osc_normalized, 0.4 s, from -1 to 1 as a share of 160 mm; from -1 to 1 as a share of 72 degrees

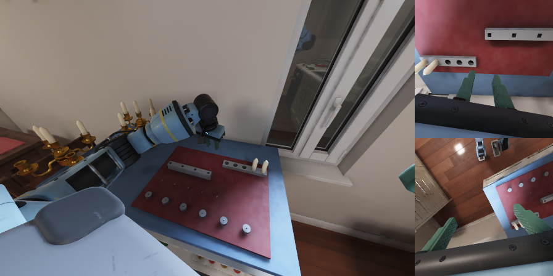R 335 -146 480, 0 0 -100, 0 100 0, 110. L 592 264 191, 25 -2 -97, 3 100 -1, 33. Base. Head 30 36. Camera 166 44 586, 70 40 -59, 50 -87 0

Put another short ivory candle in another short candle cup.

[0.000, 0.000, 0.000, 0.000, 0.000, 0.000, -1.00, 0.298, -0.480, -0.141, -0.001, -0.022, -0.135, 0.39, 0.000, 0.000, 0.000, 0.000, 0.000]
